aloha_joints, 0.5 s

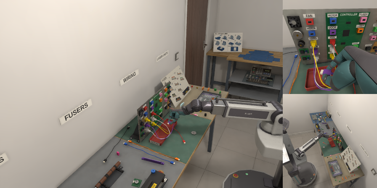R joints -17 97 59 -18 -49 75, 733 191 1021, 39 47 -79, 78 -63 1, 0, tips 18 36 122, 17 61 122, 7 33 70, -8 29 64, -17 30 57. Torso joints 601. Base. Camera 415 1459 1964, 34 -81 -47, -93 -35 -6
[-0.297, 1.697, 0.059, -0.313, -0.850, 1.305, 0.00, 0.018, 0.036, 0.122, 0.017, 0.061, 0.122, 0.007, 0.033, 0.070, -0.008, 0.029, 0.064, -0.017, 0.030, 0.057, 0.601, 0.000, 0.000, 0.000]

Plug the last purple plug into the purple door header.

[-0.364, 1.716, 0.096, -0.659, -1.063, 1.784, 0.00, 0.018, 0.051, 0.116, 0.019, 0.046, 0.117, 0.007, 0.033, 0.070, -0.008, 0.029, 0.063, -0.017, 0.031, 0.058, 0.601, 0.000, 0.000, 0.000]
